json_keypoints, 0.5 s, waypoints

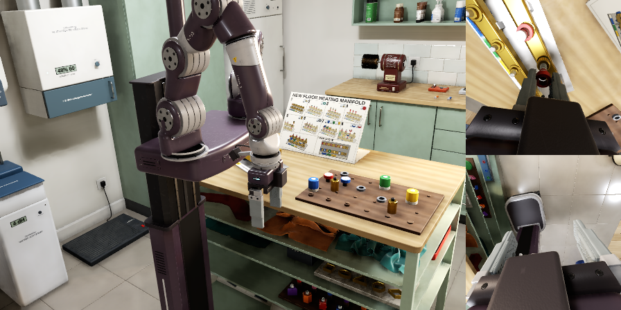R 329 -248 269, 0 0 -100, 0 -100 0, 94. L -122 651 175, -1 1 -100, 93 36 0, 24. Base. Camera 693 -1024 759, -46 81 -37, 88 48 -6
{"right": {"points": [328.9, -247.8, 389.0, 328.8, -190.9, 268.9, 328.8, -304.9, 269.0]}, "left": {"points": [-121.2, 650.5, 294.9, -101.3, 659.4, 174.9, -142.6, 643.4, 175.0]}, "base": [0.0, 0.0, 0.000]}

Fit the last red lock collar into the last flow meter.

{"right": {"points": [329.2, -248.3, 388.8, 329.0, -191.3, 268.8, 329.0, -305.3, 268.8]}, "left": {"points": [-121.4, 650.4, 287.2, -112.6, 654.7, 167.2, -131.7, 647.4, 167.2]}, "base": [-0.1, 0.0, 0.000]}
